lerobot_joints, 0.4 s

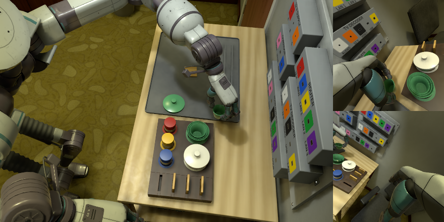R joints 43 103 19 127 -87 74 -138, 576 -395 321, 0 0 -100, 100 0 0, 119, tips 21 -14 152, 30 130 154, 6 130 155. L joints 133 42 -95 95 85 -55 18, 850 94 136, 0 0 -100, -79 61 0, 44, tips 22 -24 153, 34 -86 154, 9 -89 154. Torso joints 283. Base. Camera 727 -524 1060, -7 54 -84, 99 12 -1
{"right_j1.pos": 43.5, "right_j2.pos": 103.4, "right_j3.pos": 18.7, "right_j4.pos": 126.9, "right_j5.pos": -87.3, "right_j6.pos": 73.9, "right_j7.pos": -137.9, "right_grip.pos": 100, "right_thumb_x.pos": 21.3, "right_thumb_y.pos": -13.5, "right_thumb_z.pos": 151.9, "right_index_x.pos": 30.0, "right_index_y.pos": 129.6, "right_index_z.pos": 153.6, "right_middle_x.pos": 5.7, "right_middle_y.pos": 130.3, "right_middle_z.pos": 154.5, "left_j1.pos": 133.4, "left_j2.pos": 42.3, "left_j3.pos": -94.6, "left_j4.pos": 94.7, "left_j5.pos": 84.9, "left_j6.pos": -54.6, "left_j7.pos": 17.7, "left_grip.pos": 37, "left_thumb_x.pos": 21.9, "left_thumb_y.pos": -23.5, "left_thumb_z.pos": 153.1, "left_index_x.pos": 34.1, "left_index_y.pos": -86.0, "left_index_z.pos": 154.0, "left_middle_x.pos": 8.8, "left_middle_y.pos": -89.1, "left_middle_z.pos": 154.3, "t1.pos": 282.9, "forward.pos": 0.0, "left.pos": 0.0, "turn_left.pos": 0.0}

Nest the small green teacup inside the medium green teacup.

{"right_j1.pos": 43.3, "right_j2.pos": 103.5, "right_j3.pos": 18.6, "right_j4.pos": 126.9, "right_j5.pos": -87.5, "right_j6.pos": 73.7, "right_j7.pos": -137.9, "right_grip.pos": 100, "right_thumb_x.pos": 21.2, "right_thumb_y.pos": -13.5, "right_thumb_z.pos": 151.9, "right_index_x.pos": 30.0, "right_index_y.pos": 129.5, "right_index_z.pos": 153.6, "right_middle_x.pos": 5.7, "right_middle_y.pos": 130.2, "right_middle_z.pos": 154.5, "left_j1.pos": 133.9, "left_j2.pos": 41.6, "left_j3.pos": -95.1, "left_j4.pos": 104.7, "left_j5.pos": 78.4, "left_j6.pos": -56.0, "left_j7.pos": 30.4, "left_grip.pos": 24, "left_thumb_x.pos": 22.5, "left_thumb_y.pos": -33.3, "left_thumb_z.pos": 151.9, "left_index_x.pos": 33.4, "left_index_y.pos": -82.5, "left_index_z.pos": 153.4, "left_middle_x.pos": 8.8, "left_middle_y.pos": -84.5, "left_middle_z.pos": 153.6, "t1.pos": 284.2, "forward.pos": 0.0, "left.pos": 0.2, "turn_left.pos": 0.0}
